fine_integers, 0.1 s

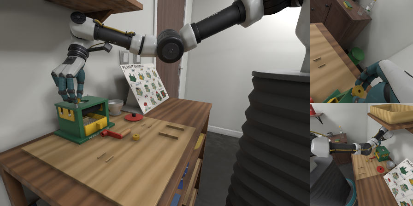R 531 -495 169, 1 0 -100, 65 76 0, 18, tips 15 30 124, 24 62 125, 6 62 125, -10 42 56, -22 42 51. Base. Camera 572 45 303, -53 -79 -29, -83 55 2
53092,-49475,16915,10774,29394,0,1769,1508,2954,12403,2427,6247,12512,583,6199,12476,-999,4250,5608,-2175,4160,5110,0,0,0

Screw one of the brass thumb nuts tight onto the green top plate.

53134,-49492,16495,10754,29316,11,281,1716,4516,11934,2270,5398,12235,542,5480,12176,-1048,4201,5641,-2101,4083,5103,0,1,-1
